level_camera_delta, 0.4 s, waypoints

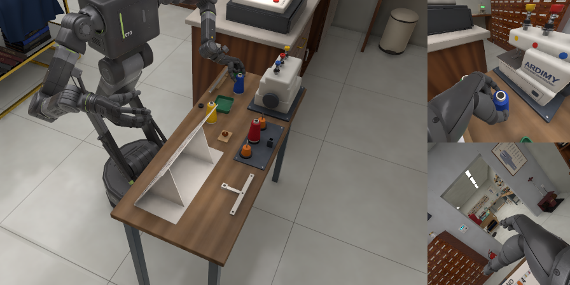R -199 753 905, 92 7 38, 38 -6 -92, 96, tips 15 -12 123, 21 106 124, 4 106 125, -13 107 122, -28 104 102. L 165 1148 1603, 41 81 -42, -71 0 -71, 32, tips 15 -14 124, 15 -79 125, 6 -44 74, -10 -41 66, -22 -39 60. Base. Camera 1240, 2 71 70, 100 -3 0

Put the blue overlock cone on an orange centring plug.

R500500500 L500500500500500500490t500493500i500508500m500500500r500500499l500500500 B500500500
